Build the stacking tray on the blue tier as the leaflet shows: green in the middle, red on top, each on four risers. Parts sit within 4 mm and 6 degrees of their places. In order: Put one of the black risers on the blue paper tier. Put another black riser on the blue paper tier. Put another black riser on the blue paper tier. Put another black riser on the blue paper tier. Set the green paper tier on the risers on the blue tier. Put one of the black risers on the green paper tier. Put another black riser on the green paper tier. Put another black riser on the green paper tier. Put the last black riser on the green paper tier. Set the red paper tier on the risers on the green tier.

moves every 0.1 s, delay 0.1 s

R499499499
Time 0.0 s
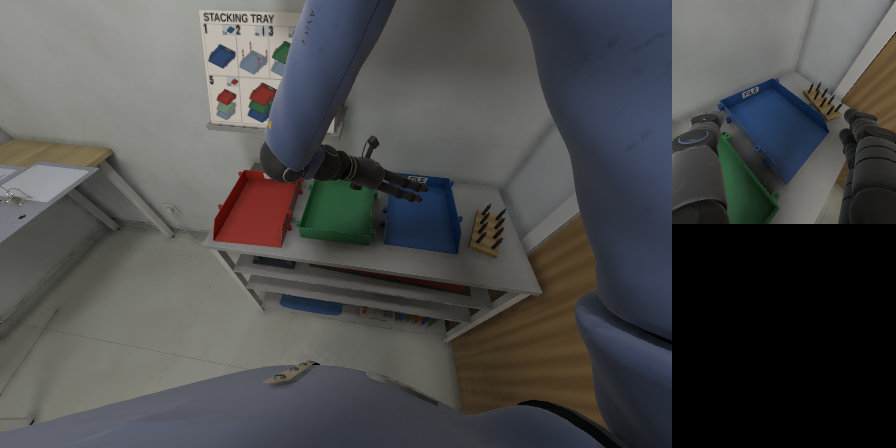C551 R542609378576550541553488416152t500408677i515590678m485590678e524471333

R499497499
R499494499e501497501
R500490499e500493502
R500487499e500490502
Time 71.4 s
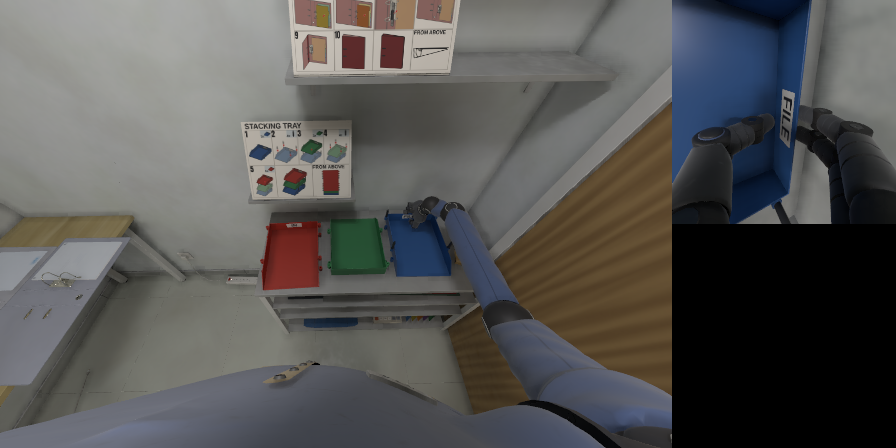C551 R601735448500587550499450587025t500476676i515523678m485523678e614664290

hold
Ri500497499m500497499
Rt500495500i500502499m500502499
R499492500t500494500i500504499m500504499e503496504
R499484501i500505500m500506500
R499476502
R498472502i500503501
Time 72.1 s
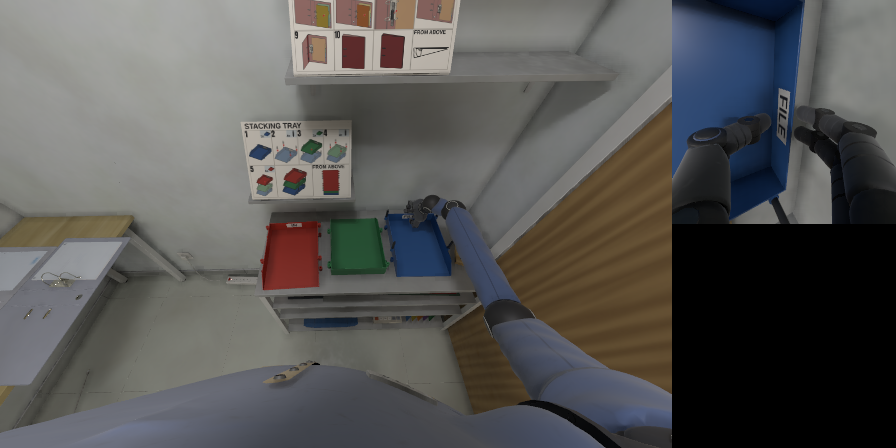C551 R601732448500586550499450586033t500471676i515526677m485526677e615663291

R499467502
R499467501
R499472500
R499479500
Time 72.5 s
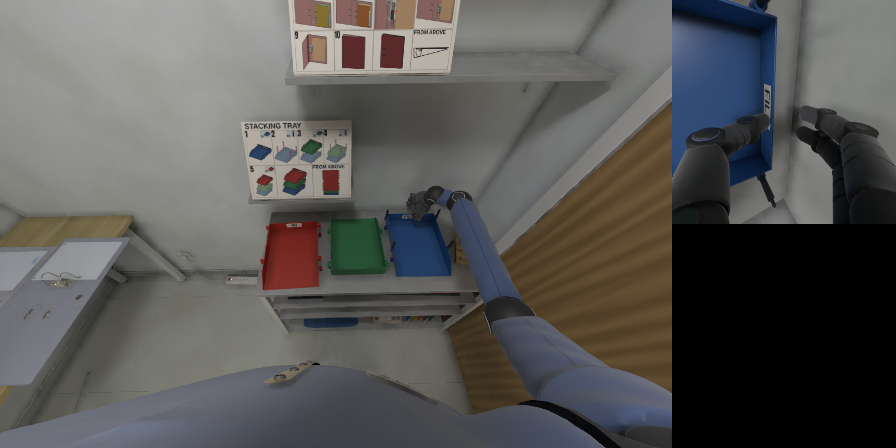C551 R601719449500586551499449586036t500470676i515528678m485528678e615662293

R499488500
hold
hold
B500501500
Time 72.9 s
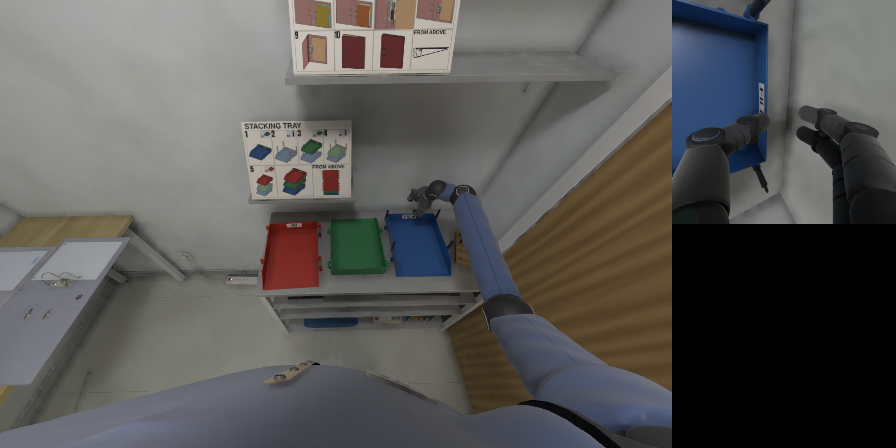C551 R601714450500586550499450586036t500470676i515528678m485528678e615661294

B497504499
B493510498
B488518497
B484525496
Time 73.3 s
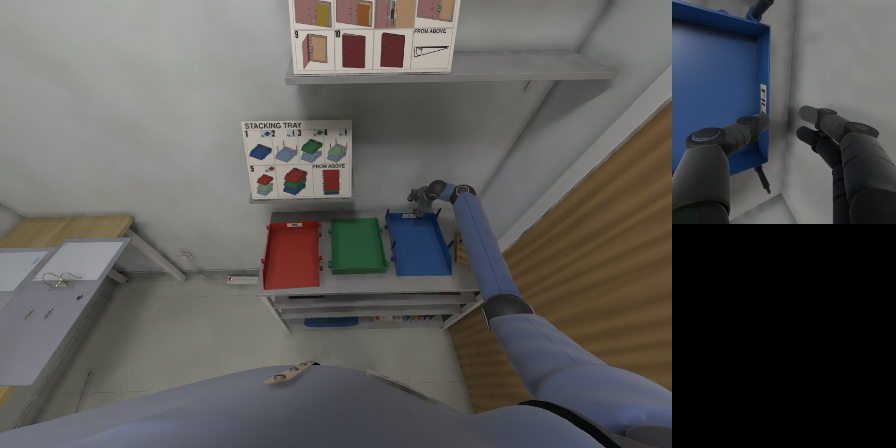C551 R600715449499587550499450587036t500470676i515528678m485528678e613661293

B479531495
B475537493
B472543492
B468548492
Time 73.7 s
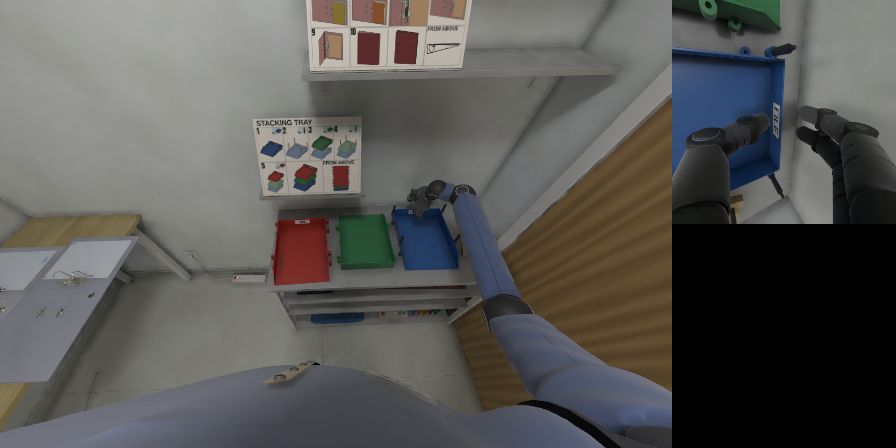C551 R600714449500587550499450587036t500470676i515528678m485528678e614661294

B465551491
B464554491
B463556491
B462558490
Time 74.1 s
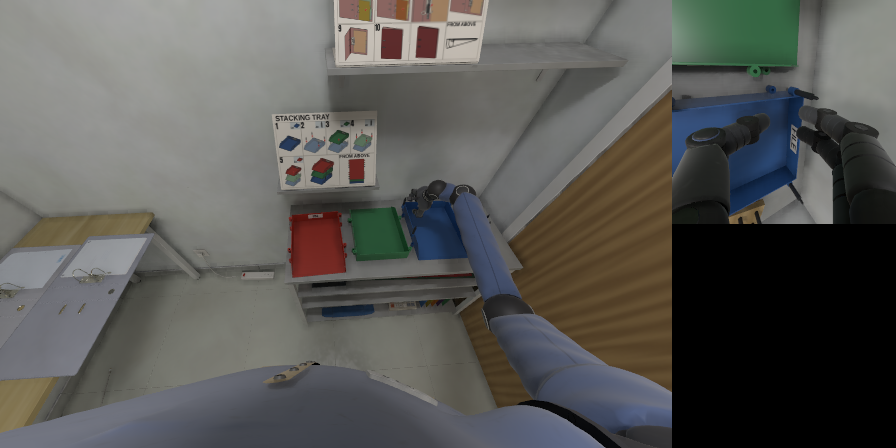C551 R601714449500586550499450586036t500470676i515528678m485528678e614661294

B462557490
B462557490
B463555490
B465552491
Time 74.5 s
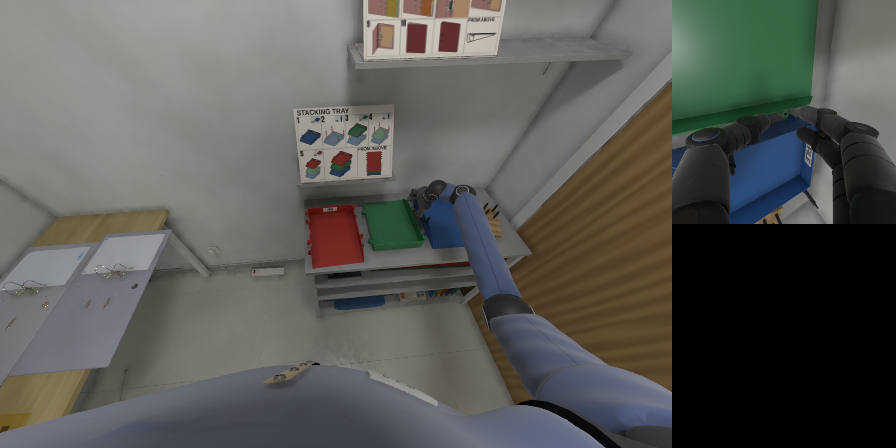C551 R601714450500587550499450587036t500470676i515528678m485528678e615661294

B469547492
B471543493
B475536494
B479531494
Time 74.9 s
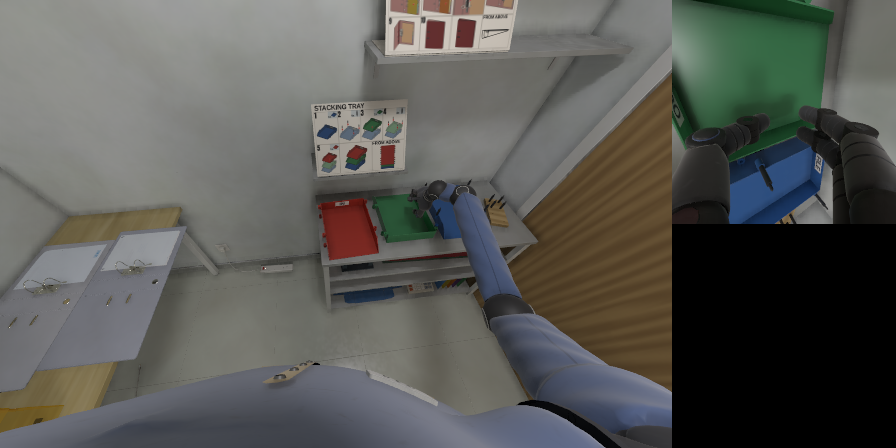C551 R602714450500586550499450586036t500470676i515528678m485528678e616661295

B484525495
B489518497
B494509499
hold
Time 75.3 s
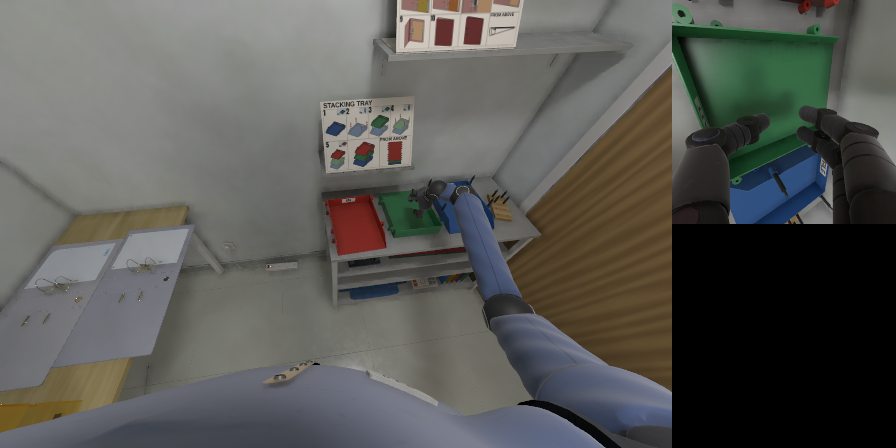C551 R602714450500586550499450586036t500470676i515528678m485528678e616661295

hold
hold
hold
hold
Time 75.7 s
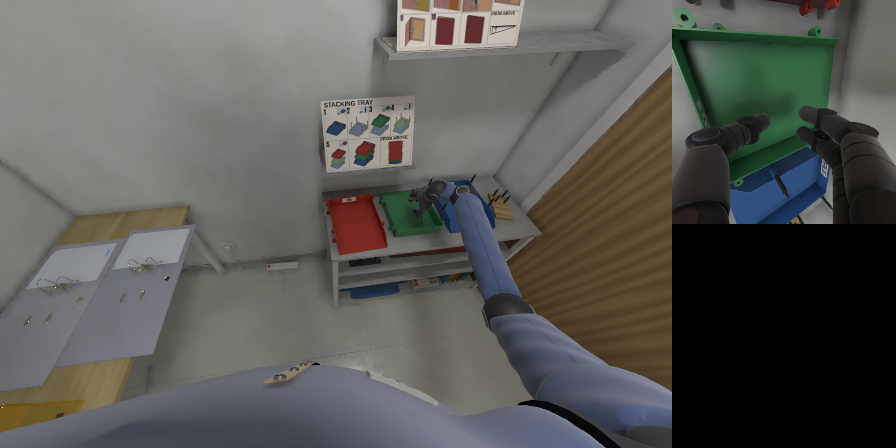C551 R601715450500587550499450587036t500470676i515528678m485528678e614661294

R496498499500497499500
R496500500500494498500
R495501502499490496500
R492502502499487495500
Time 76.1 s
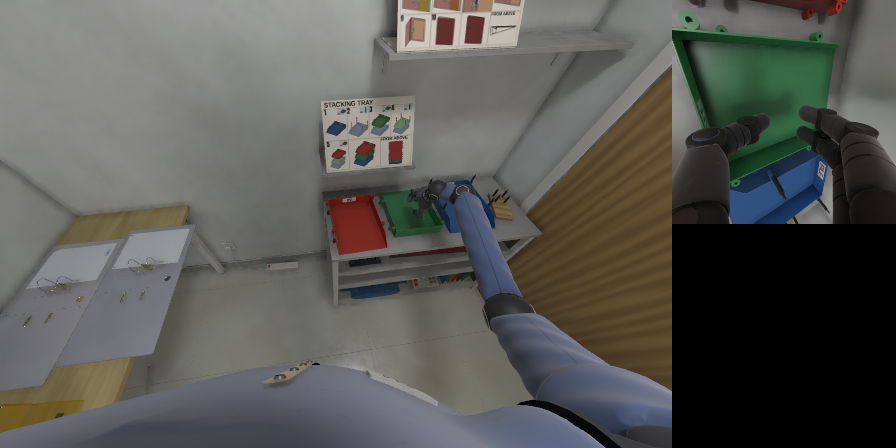C551 R601715450499587550495450586036t500470676i515528678m485528678e615661295

R490501503499485495500
R489501503498484495500
R489501503498484494500
R489502502498483494500
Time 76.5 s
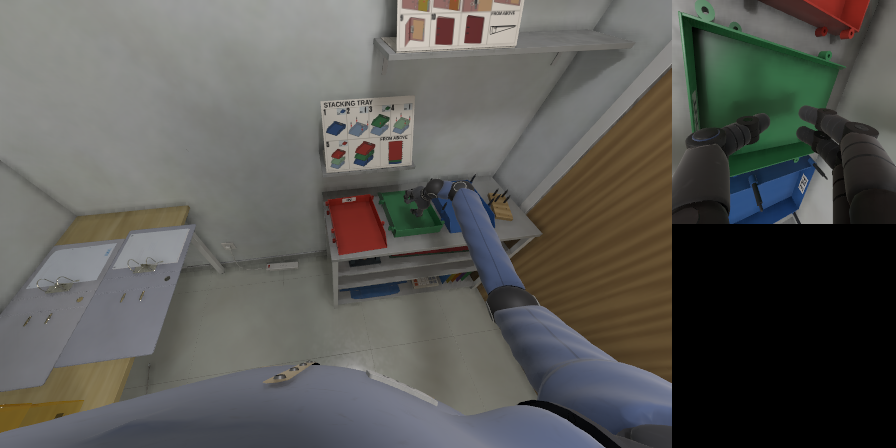C551 R597716451495588548472453584036t500470676i515529678m485528678e617656299

R489501503498483494500
R490501503499483495500
R490501503499483495500
R490501503498484494500
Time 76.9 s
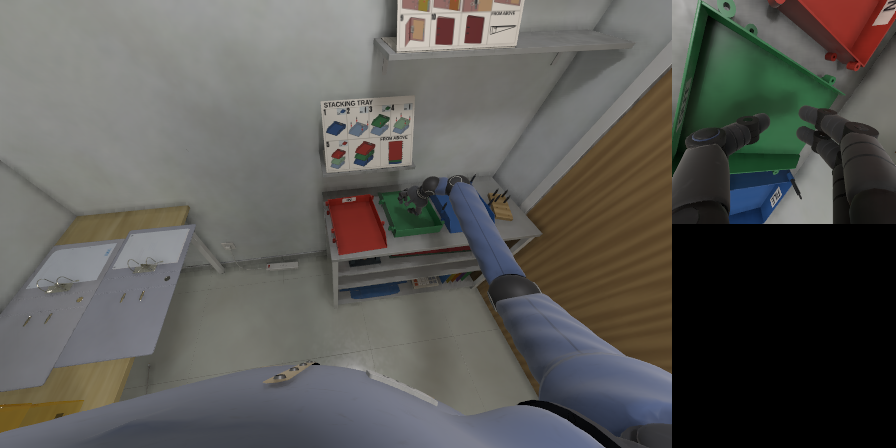C551 R592718453491589544447459574036t500470676i515529678m485528678e618651305

R488501503498484494500
R488502503498483495500
R489502502498483495500
R489501503499484494500
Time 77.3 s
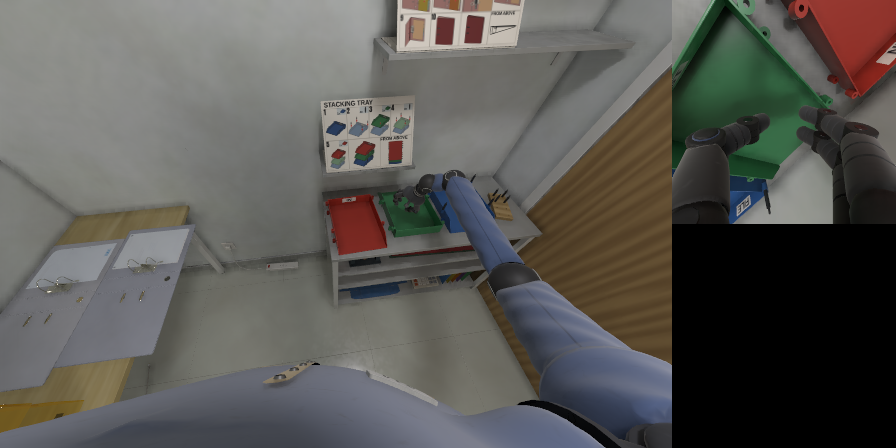C551 R588720454488591539426466559036t500470676i515529678m485528678e618645311

R489501503499484494500
R489501503498483494500
R488501503498483494500
R488501503499484494500
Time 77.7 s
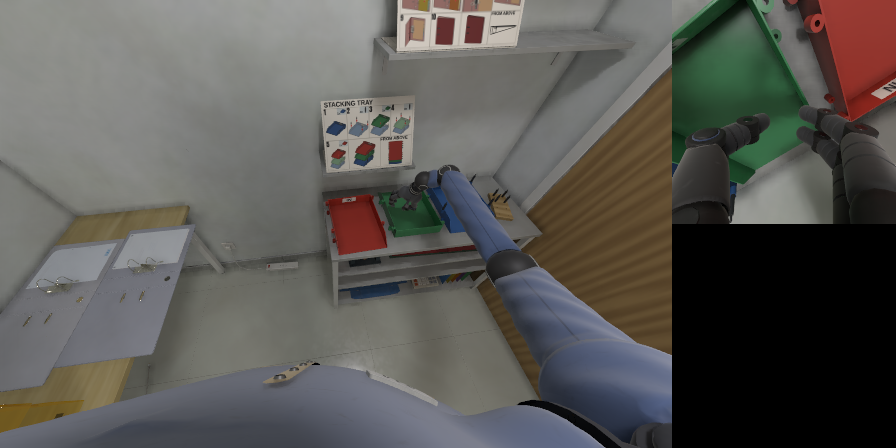C551 R583721456487593534411474538036t500470676i515529678m485528678e616640318

R489502503499484494500
R489501503498483494500
R489501503498483494500
R488501503498484494500
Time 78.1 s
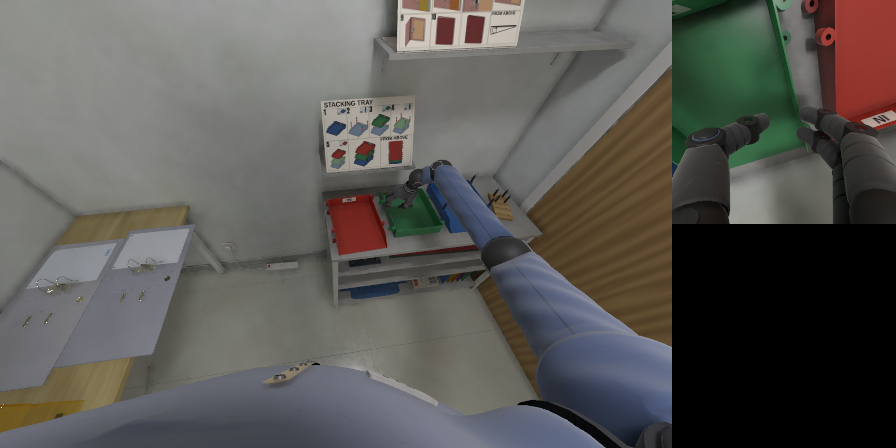C551 R579723458488595528402483514036t500470676i515529678m485528678e612634325

R489502503498484494500
R489501503499484494500
R490500502499486495500
R492501501499488496500
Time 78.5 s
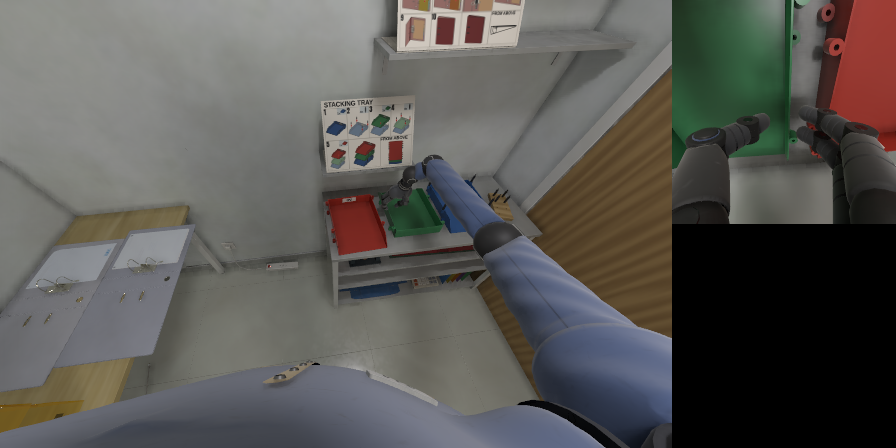C551 R574724459490597523401492489036t500470676i515529678m485528678e607628332

R493500501499491497500
R494499500499494498500
hold
hold
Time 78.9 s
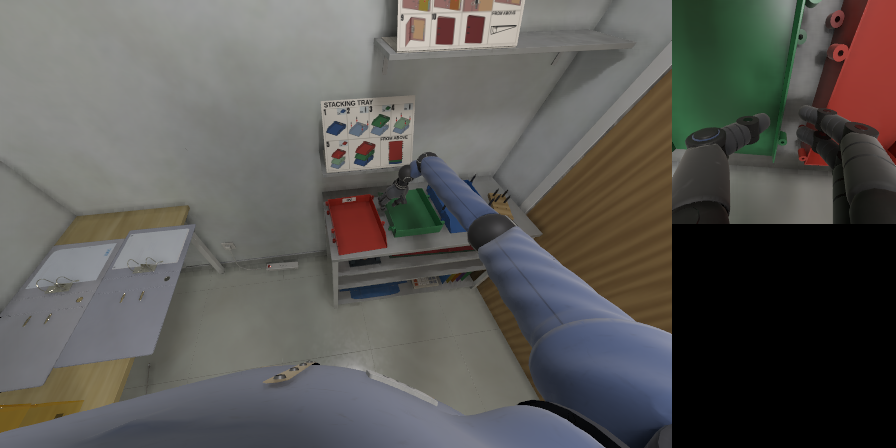C551 R572725460491598520403496475036t500470676i515529678m485528678e603625336

hold
hold
hold
R500508498501500499500
R500517497
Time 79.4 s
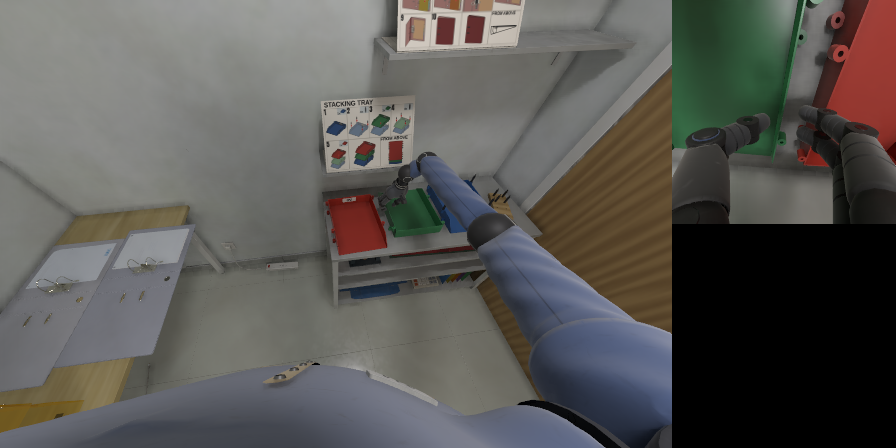C551 R572725460491597520403496475036t500470676i515529678m485528678e603624336

R500522497
R500521499
R499517498
R498512498
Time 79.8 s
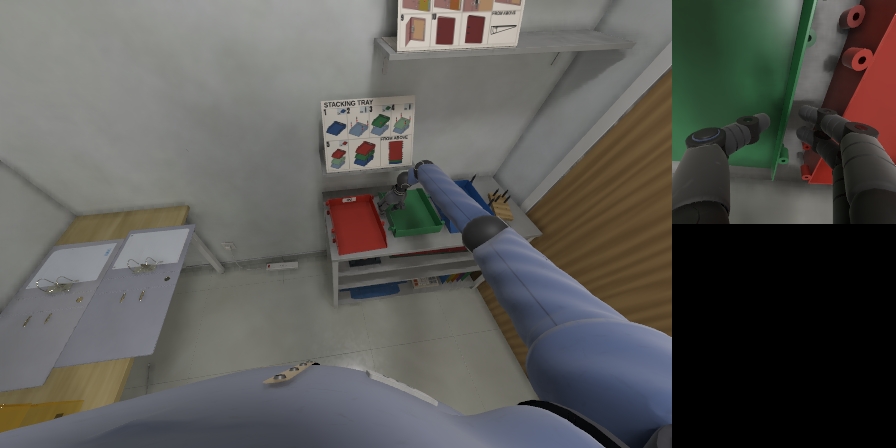C551 R572736460492598520403497475036t500470676i515529678m485528678e600627336

R499505498
hold
hold
R499498499
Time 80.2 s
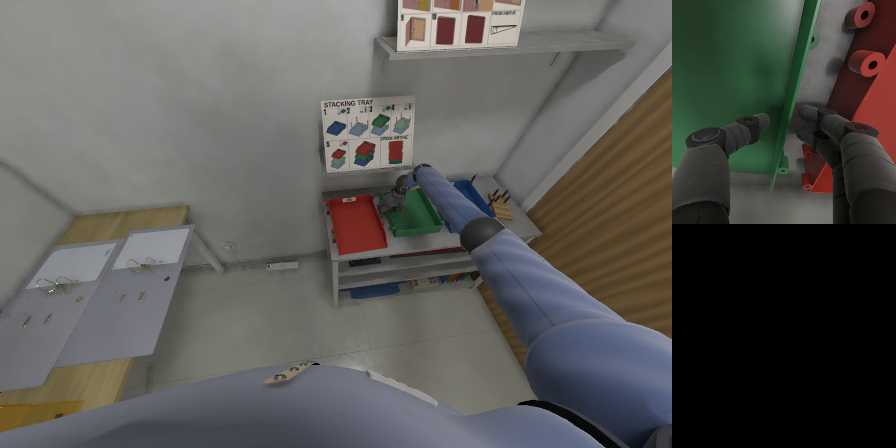C551 R572738459492597521403497475036t500470676i515529678m485528678e599628336

hold
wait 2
Rt500504500i500495500m500496500
hold
Ri500495500
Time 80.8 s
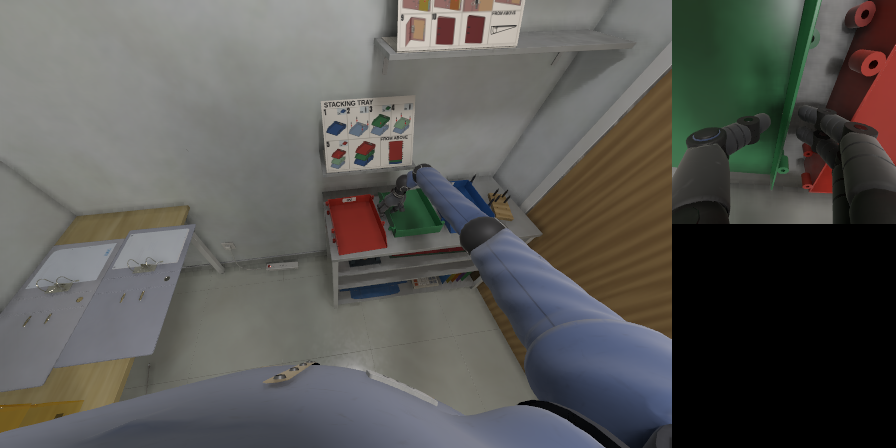C551 R572738459492597521403497475033t500472676i515527678m485527678e599628336

Rt500504500i500495500m500496500
Rt500504500i500495500m500496500
Ri500495500
Rt500504500i500495500m500496500
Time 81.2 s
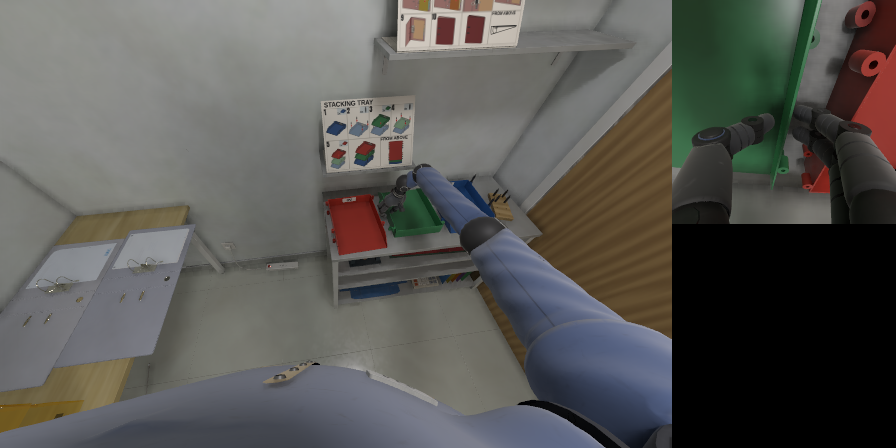C551 R572738459492597521403497475023t500477676i515521678m485522678e599628336

Rt500504501i500495500m500496501
Ri500495500
Rt500504500i500495500m500495500
Rt500506500i500495500m500494500
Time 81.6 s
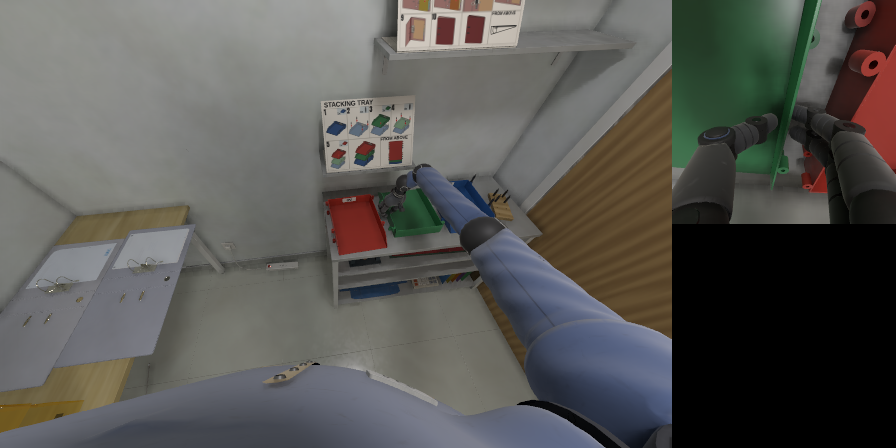C551 R572738459492597521403497475014t500481677i515515678m485518678e599628336

Ri500495500m500494500
Rt500505500i500499500m500495500
Rt500505500m500494500
Rt500505500m500494500
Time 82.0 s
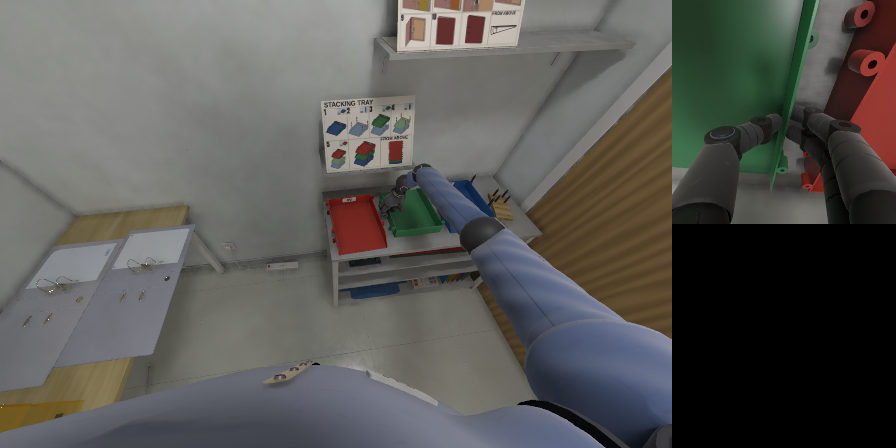C551 R572738460492597521403497475003t500487677i515512679m485512678e599628336

Rt500504498i500495498m500497498
Rt500511494i500488495m500492495
Rt500519489i500482492m500486492
Rt500521489i500481492m500484493
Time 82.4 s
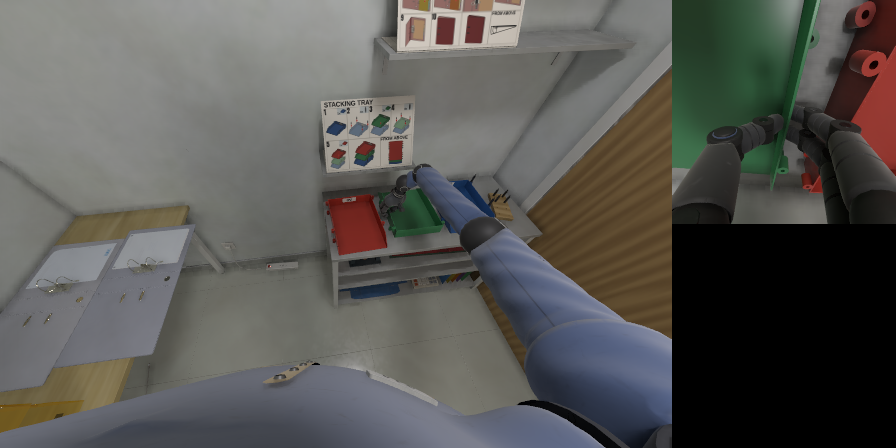C551 R572738459492597521403497475000t500489676i515511678m485509677e599628336

Ri500481492m500485493
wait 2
R498495499501501498500
R498490499502501494500
R497487498502502491500
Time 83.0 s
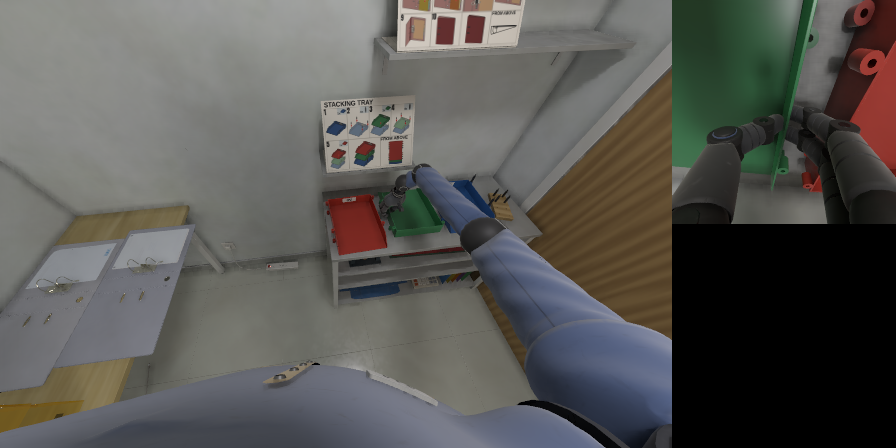C551 R572738459494597522403499476000t500490676i515511678m485508677e599628335

R496487498503502489500
R496489498503502488500
R496490499503503487500
R496491499504503486500
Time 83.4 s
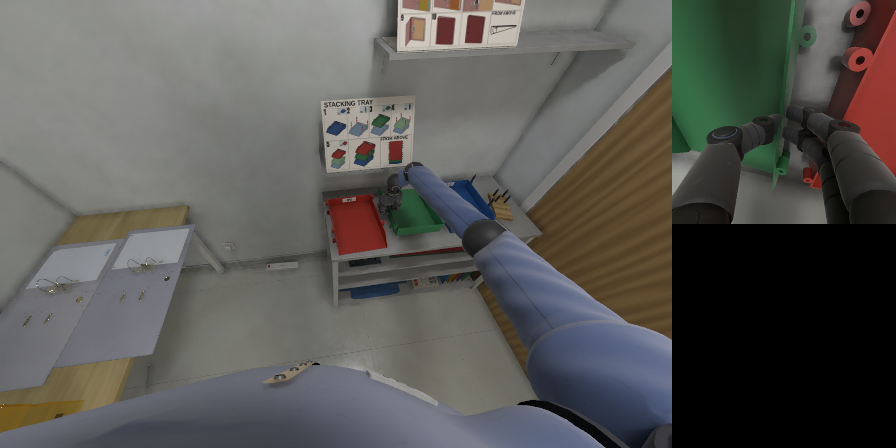C551 R572733459511596525403516480000t500489676i515510678m485508677e601629334

R496491499504503486500
R497491498504503486500
R496491499504503486500t500523487i500483492m500487494
R498488499503503489500
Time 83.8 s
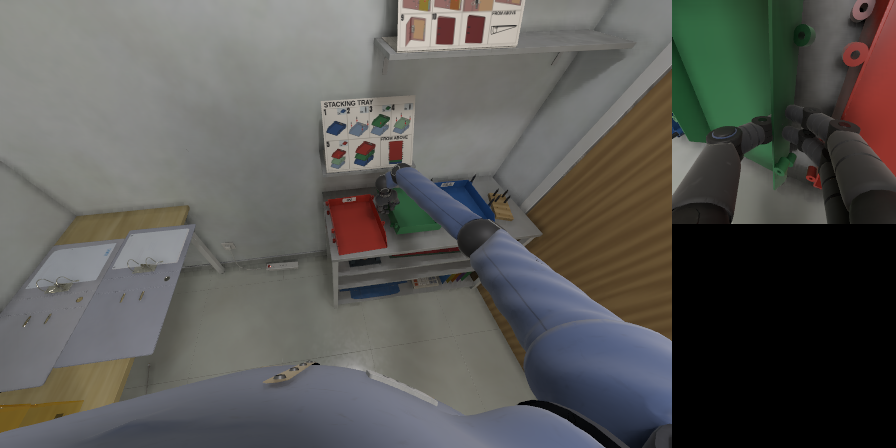C551 R571730459530591529408535486000t500488677i515510678m485508677e598629335

R498481499
R499475498500500497500
R499470498
R499469499
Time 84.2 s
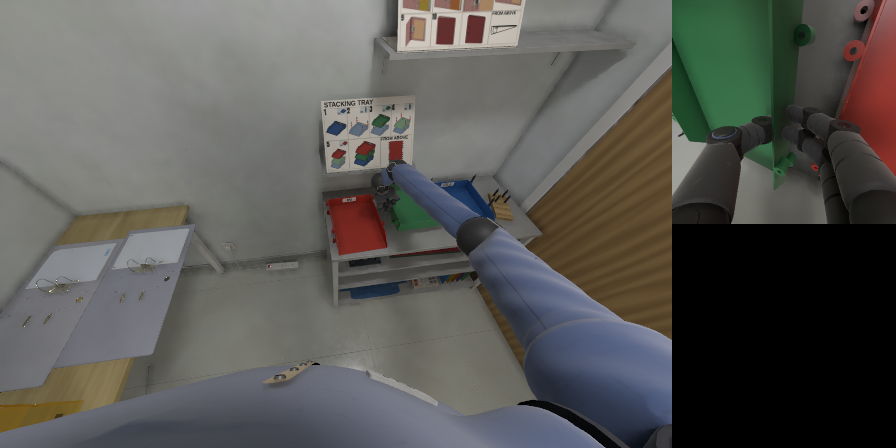C551 R571722459537588530410542488000t500488677i515510677m485508677e597629336

R499474499
R498482499
hold
hold
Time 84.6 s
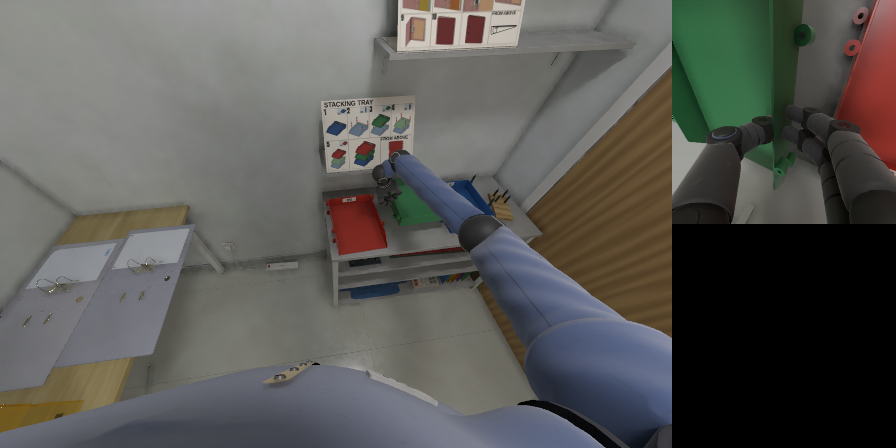C551 R571713459536588530410541488000t500488677i515510677m485508677e598627336

hold
hold
R499495490501499498500
R499493481501498497500
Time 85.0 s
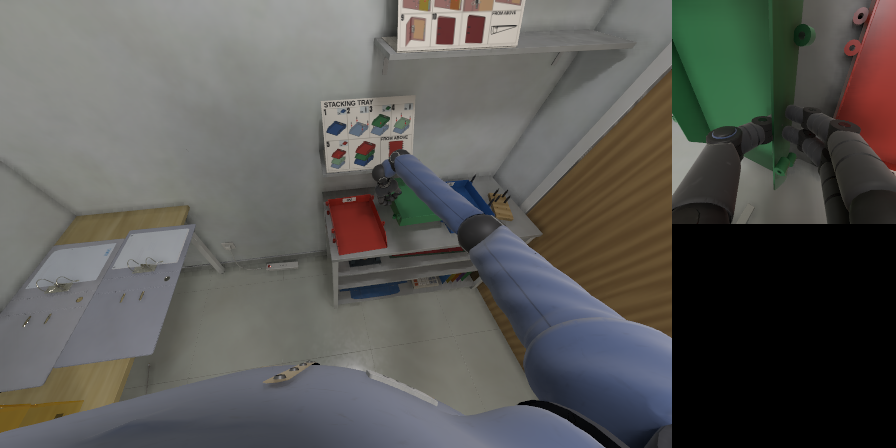C551 R571713459537588530410542488000t500488677i515510677m485508677e598627336

R501493472500496498500
R502492466500493498500i500483493m500488495
R506492458500489498500
R508491453500487499500
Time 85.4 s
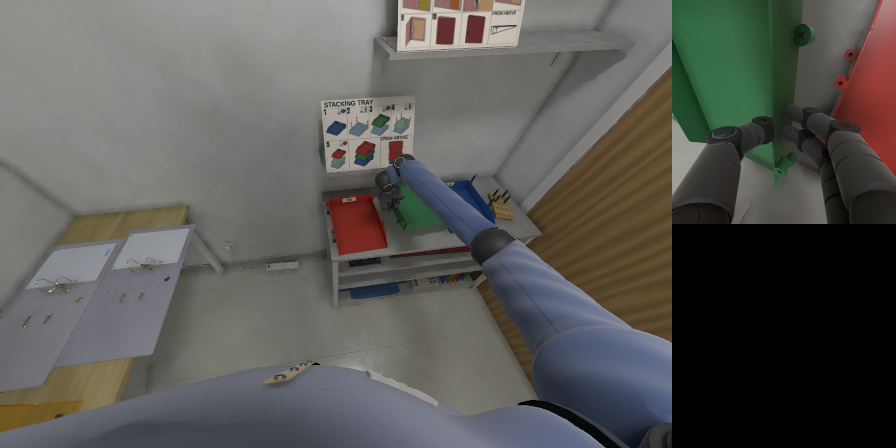C551 R572711446535588534412543480000t500488677i515510677m485508677e607633329

R513491451499485499500
R518490451499483498500
R523490453499483498500
R526490456499482499500
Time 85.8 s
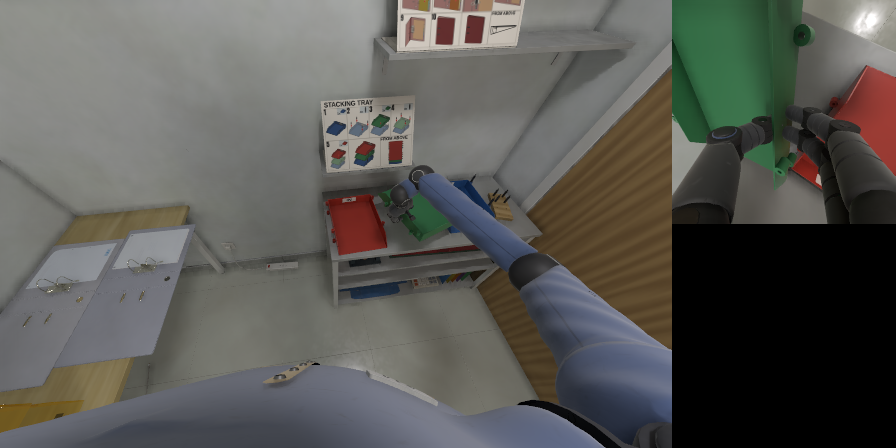C551 R579707426526588541419543459000t500488677i515510677m485508677e628637312

R531491458500481499500
R534490461500481499500
R539490464500480499500
R540490470500480499500
